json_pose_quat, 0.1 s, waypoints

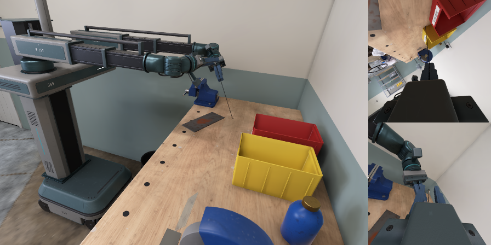R 857 46 311, 46 89 -4, 74 -36 57, 24. L 897 39 242, 38 -86 -33, 86 20 46, 1. Camera 1041 -887 509, -27 83 -48, 94 34 5
{"right": {"position": [0.857, 0.046, 0.311], "rotation": [0.164, -0.475, -0.542, -0.673], "gripper": 0.024}, "left": {"position": [0.897, 0.039, 0.242], "rotation": [0.550, 0.604, 0.548, -0.182], "gripper": 0.001}}

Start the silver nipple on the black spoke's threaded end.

{"right": {"position": [0.848, 0.025, 0.263], "rotation": [0.110, -0.534, -0.576, -0.609]}, "left": {"position": [0.899, 0.040, 0.199], "rotation": [0.494, 0.672, 0.549, -0.053], "gripper": 0.000}}
